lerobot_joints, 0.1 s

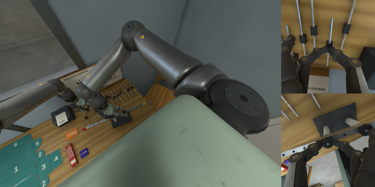R joints 95 5 -119 105 -64 0 -56, 407 -12 133, -3 -6 -100, -43 -90 7, 21, tips 0 -21 145, 23 90 139, 0 18 146, -23 89 139. L joints 80 16 -112 61 -62 6 48, 613 127 63, -1 -6 -100, -1 100 -6, 0, tips 0 9 144, 23 -78 145, 0 -7 147, -23 -78 145. Torso joints 828. Base. Camera 113 -40 761, 43 -32 -84, -59 -81 0
{"right_j1.pos": 95.3, "right_j2.pos": 5.5, "right_j3.pos": -118.8, "right_j4.pos": 105.0, "right_j5.pos": -64.5, "right_j6.pos": 0.3, "right_j7.pos": -56.5, "right_grip.pos": 17, "right_thumb_x.pos": 0.0, "right_thumb_y.pos": -20.9, "right_thumb_z.pos": 144.6, "right_index_x.pos": 23.0, "right_index_y.pos": 89.6, "right_index_z.pos": 138.9, "right_middle_x.pos": 0.0, "right_middle_y.pos": 18.2, "right_middle_z.pos": 146.2, "right_ring_x.pos": -23.0, "right_ring_y.pos": 89.4, "right_ring_z.pos": 139.0, "left_j1.pos": 80.5, "left_j2.pos": 15.6, "left_j3.pos": -111.6, "left_j4.pos": 60.8, "left_j5.pos": -62.2, "left_j6.pos": 5.5, "left_j7.pos": 48.3, "left_grip.pos": 0, "left_thumb_x.pos": 0.0, "left_thumb_y.pos": 8.7, "left_thumb_z.pos": 144.5, "left_index_x.pos": 23.0, "left_index_y.pos": -77.6, "left_index_z.pos": 144.9, "left_middle_x.pos": 0.0, "left_middle_y.pos": -7.2, "left_middle_z.pos": 146.8, "left_ring_x.pos": -23.0, "left_ring_y.pos": -78.3, "left_ring_z.pos": 144.6, "t1.pos": 828.4, "forward.pos": 0.0, "left.pos": 0.0, "turn_left.pos": 0.0}

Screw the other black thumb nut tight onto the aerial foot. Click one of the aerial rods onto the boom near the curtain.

{"right_j1.pos": 92.4, "right_j2.pos": 7.6, "right_j3.pos": -115.6, "right_j4.pos": 104.1, "right_j5.pos": -67.1, "right_j6.pos": -0.5, "right_j7.pos": -33.6, "right_grip.pos": 5, "right_thumb_x.pos": 0.0, "right_thumb_y.pos": -16.4, "right_thumb_z.pos": 143.1, "right_index_x.pos": 23.0, "right_index_y.pos": 87.2, "right_index_z.pos": 140.5, "right_middle_x.pos": 0.0, "right_middle_y.pos": 12.6, "right_middle_z.pos": 144.4, "right_ring_x.pos": -23.0, "right_ring_y.pos": 87.6, "right_ring_z.pos": 140.1, "left_j1.pos": 80.4, "left_j2.pos": 15.5, "left_j3.pos": -111.6, "left_j4.pos": 60.7, "left_j5.pos": -62.2, "left_j6.pos": 5.5, "left_j7.pos": 48.2, "left_grip.pos": 0, "left_thumb_x.pos": 0.0, "left_thumb_y.pos": -9.9, "left_thumb_z.pos": 134.5, "left_index_x.pos": 23.0, "left_index_y.pos": -77.5, "left_index_z.pos": 144.9, "left_middle_x.pos": 0.0, "left_middle_y.pos": 20.0, "left_middle_z.pos": 129.7, "left_ring_x.pos": -23.0, "left_ring_y.pos": -78.1, "left_ring_z.pos": 144.5, "t1.pos": 829.0, "forward.pos": 0.1, "left.pos": 0.0, "turn_left.pos": 0.0}
